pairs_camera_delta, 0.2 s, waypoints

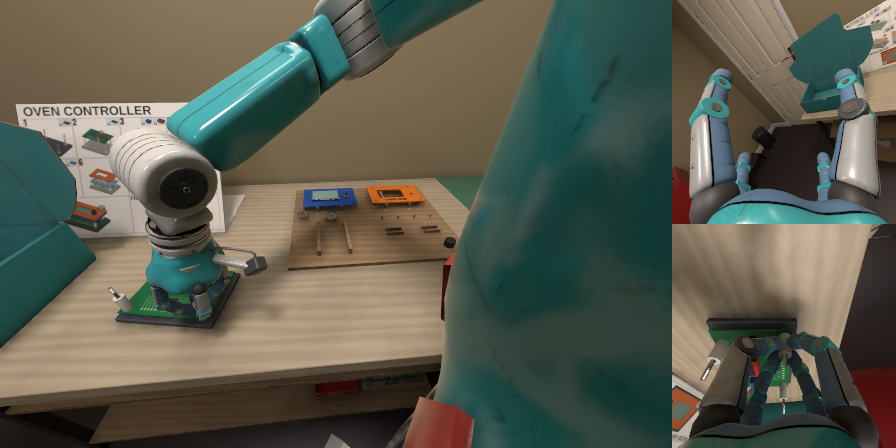R -209 120 340, -21 79 57, -73 26 -63, 11, tips 0 -13 123, 14 0 123, 0 12 123, -10 0 124. L -453 136 -230, -60 -41 68, 78 -50 39, 126, tips 0 73 123, 73 0 123, 0 -73 123, -73 0 123. Base. Head -55 36. Camera 343, 0 -81 -59

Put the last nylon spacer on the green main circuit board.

R: position x=+0 y=+1 z=+0 grip=+5 thumb thumb_x=+0 thumb_y=-3 thumb_z=-1 index index_x=+3 index_y=+0 index_z=-1 middle middle_x=+0 middle_y=+3 middle_z=-1 ring ring_x=-3 ring_y=+0 ring_z=-1 | L: position x=+0 y=+0 z=+0 | base forward=+0 left=+0 turn_left=+0.0
